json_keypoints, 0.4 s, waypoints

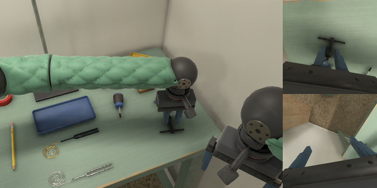R 628 -134 242, 0 0 -100, 0 100 0, 110. L 848 90 31, -1 0 -100, -62 79 1, 26. Camera 281 -93 798, 59 31 -74, 51 -86 5
{"right": {"points": [628.1, -134.0, 361.6, 627.7, -199.0, 241.6, 627.9, -69.0, 241.6]}, "left": {"points": [849.0, 90.1, 150.9, 833.8, 108.4, 31.0, 862.5, 72.0, 30.8]}}

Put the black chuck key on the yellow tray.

{"right": {"points": [627.6, -134.5, 362.1, 627.4, -199.8, 242.3, 627.5, -69.8, 241.9]}, "left": {"points": [848.8, 89.8, 134.2, 833.9, 107.9, 14.2, 862.9, 71.7, 14.1]}}
